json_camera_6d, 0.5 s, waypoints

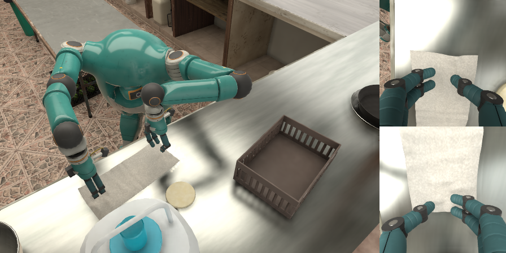R -304 195 877, 5 73 68, 68 47 -56, 25, tips 0 -22 145, 12 21 146, -12 21 146. L -113 68 1001, 0 70 71, 70 51 -50, 24, tips 0 21 146, 12 -20 146, -12 -20 146. Camera 816, 0 -70 -71
{"right": {"position": [-0.304, 0.195, 0.877], "rotation": [0.730, -0.489, 0.477, 0.681, 0.472, -0.560], "gripper": 0.025, "thumb": [0.000, -0.022, 0.145], "index": [0.012, 0.021, 0.146], "middle": [-0.012, 0.021, 0.146]}, "left": {"position": [-0.113, 0.068, 1.001], "rotation": [0.717, -0.495, 0.490, 0.697, 0.515, -0.500], "gripper": 0.024, "thumb": [0.000, 0.021, 0.146], "index": [0.012, -0.020, 0.146], "middle": [-0.012, -0.020, 0.146]}}

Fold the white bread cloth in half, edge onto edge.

{"right": {"position": [-0.303, 0.221, 0.902], "rotation": [0.721, -0.496, 0.485, 0.692, 0.478, -0.540], "gripper": 0.025, "thumb": [0.000, -0.022, 0.145], "index": [0.012, 0.021, 0.146], "middle": [-0.012, 0.021, 0.146]}, "left": {"position": [-0.116, 0.095, 1.023], "rotation": [0.711, -0.499, 0.495, 0.702, 0.544, -0.460], "gripper": 0.025, "thumb": [0.000, 0.021, 0.145], "index": [0.012, -0.020, 0.146], "middle": [-0.012, -0.020, 0.146]}}
